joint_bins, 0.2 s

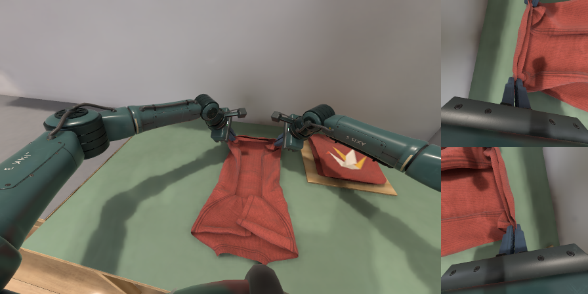R joints 80 24 -87 66 -105 50 -50, 678 -90 55, 50 31 -81, 85 -1 52, 4. L joints 83 25 -93 67 79 -47 -50, 673 83 59, 50 -33 -80, -85 0 -53, 4. Torso joints 324. Base. Head 11 39. Camera 113 17 463, 76 15 -63, 20 -98 0

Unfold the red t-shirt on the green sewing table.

123 122 128 114 126 118 120 0 122 122 129 114 126 138 120 0 128 128 128 128 128 128
